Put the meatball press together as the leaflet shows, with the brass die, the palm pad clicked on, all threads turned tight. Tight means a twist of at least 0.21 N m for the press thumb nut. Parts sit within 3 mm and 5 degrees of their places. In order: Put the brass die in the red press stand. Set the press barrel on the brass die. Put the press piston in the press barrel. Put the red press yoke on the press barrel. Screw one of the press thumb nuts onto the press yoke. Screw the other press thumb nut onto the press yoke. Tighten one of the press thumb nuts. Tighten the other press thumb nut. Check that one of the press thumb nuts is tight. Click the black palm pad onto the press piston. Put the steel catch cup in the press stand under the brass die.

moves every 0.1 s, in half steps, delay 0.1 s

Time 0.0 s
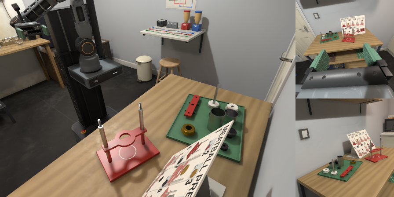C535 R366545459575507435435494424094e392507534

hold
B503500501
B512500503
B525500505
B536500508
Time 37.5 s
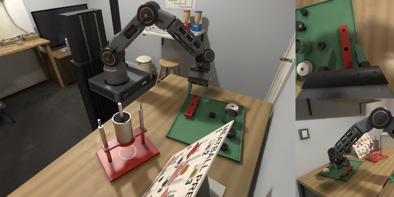C535 R551615423469572438411501545052e500531473

hold
hold
hold
hold
R496512487
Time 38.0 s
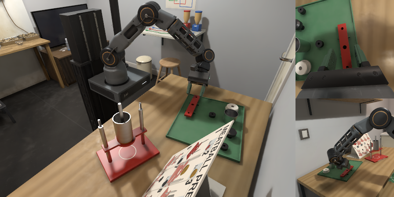C535 R551616424469572438411500545052e500531473

R493524477500500502500
R490532470
R488532472
R487526478
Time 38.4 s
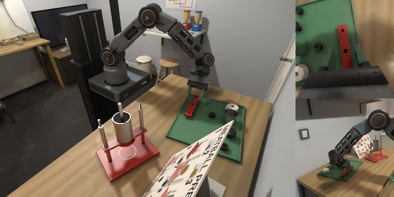C535 R550620420468572438411500545052e501533470

R492518485
R495508493
R498502498
hold
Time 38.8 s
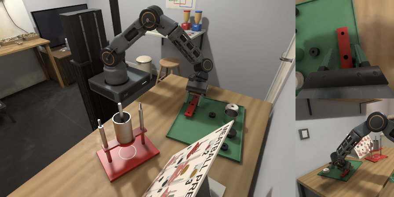C535 R548624416468572438411500545052e502535468

R500500500500502500460
R500500500500500500460
R500500500500500500460
hold
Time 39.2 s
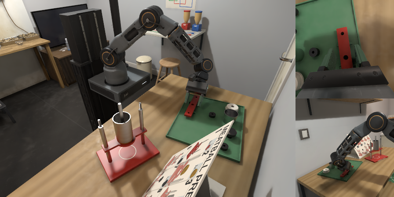C535 R548624416468572438411500546052e502535468

R500500500500500500460
R500500500500500500464
hold
hold
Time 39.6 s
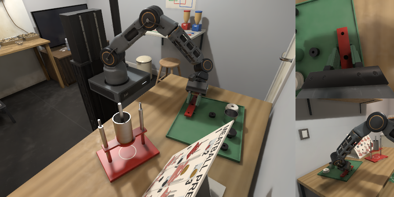C535 R548624416468572438411500546032e502535468

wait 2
R498476498
R497452490500502500500
R495438465500506500500
R490438440498510500500
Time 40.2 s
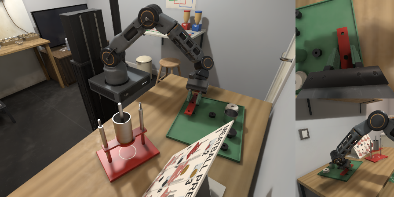C535 R548619415468572439411500546032e500533468

R483440423498512500500
R476444416498514500500
R470448415498516500500
R465448416498514502500
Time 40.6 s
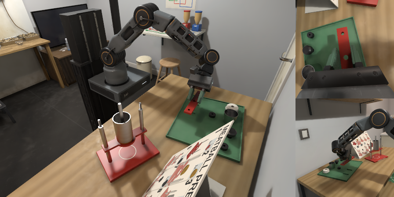C535 R545607399462572441416500554032e496532462

R459446419498514502500
R454446423498514500500
R450446426498514500500
R445446430500516500500
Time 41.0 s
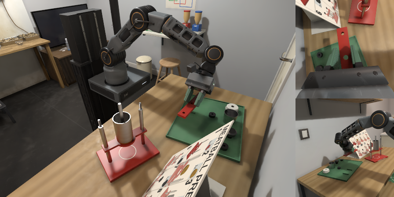C535 R536596381455571445423500563032e493533454

R441446433500516500500
R437446434500514500500
R432446440500514500500
R429446444500514500500
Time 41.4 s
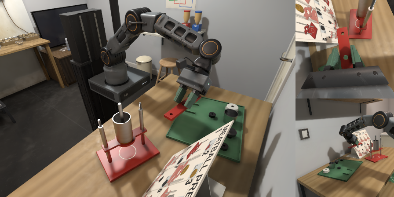C535 R524584366450571451430500572032e488534447

R426446449500514500500
R426448453500514500500
R425448459500512500500
R428454464500512500500
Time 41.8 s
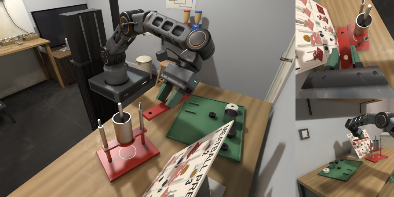C535 R508573354445572458439500579032e482535441

R443464476498510500500
R464476485500506500500
R483486494
hold
